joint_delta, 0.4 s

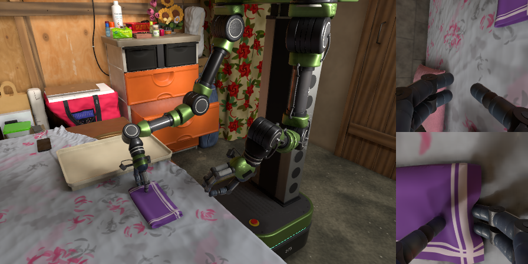R joints -2 22 62 47 -85 86, 593 -111 488, 0 12 -99, 0 -99 -12, 32, tips 0 -28 145, 12 20 146, -12 21 146. L joints 23 -6 125 18 -107 -28, 517 288 691, 82 -26 -51, -53 0 -85, 20, tips 0 19 146, 12 -18 146, -12 -18 146. Torso joints 368. Base. Camera 911 847 1192, -48 -77 -41, -85 53 0

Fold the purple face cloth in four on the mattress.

R504503482528505484499t500498500i500502501m500493500 L500501499500500500499t500500500i500500500m500500500
